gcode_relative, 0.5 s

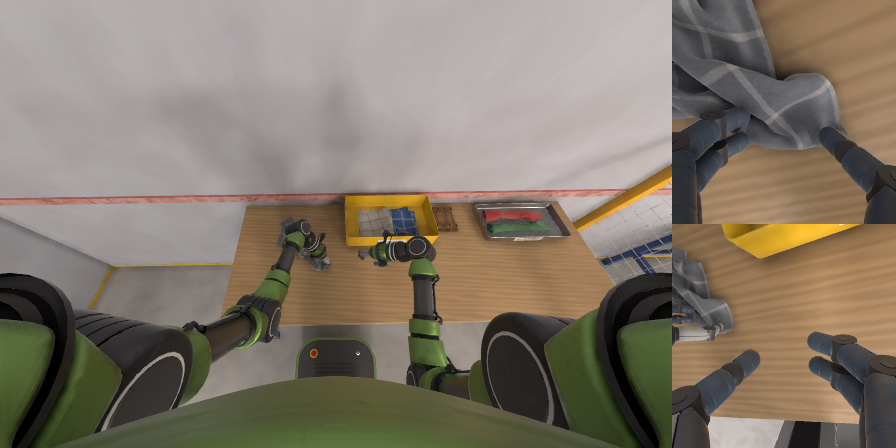R 443 -132 173, 21 25 -94, -9 -96 -28, 39, tips 0 -29 146, 12 28 147, -12 28 147. L 493 83 33, 2 3 -100, -44 -90 -4, 57, tips 0 38 146, 12 -36 147, -12 -36 147. Base. Head 0 58. Camera 102 0 978, 53 0 -85, 0 -100 0

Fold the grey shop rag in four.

T2 G91 G1 X0.0 Y-0.3 Z-14.0 A0.0 B0.2 C0.1 S57.5
